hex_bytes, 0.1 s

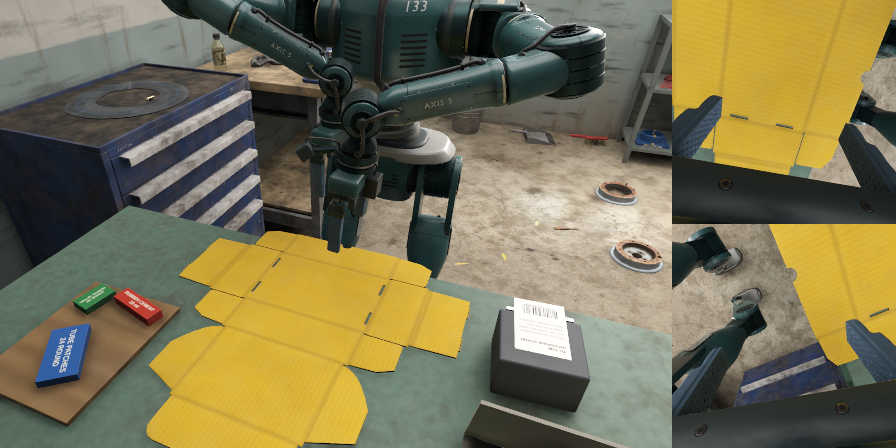R 0 446 856, 0 100 -1, -56 -1 -83, 110. L 18 446 677, -10 99 4, 37 0 93, 110. Base. Camera 592, 0 55 84, 100 0 0

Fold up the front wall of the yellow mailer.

7FF8018128007FC7E72547FE7FF80E800800800254800800800
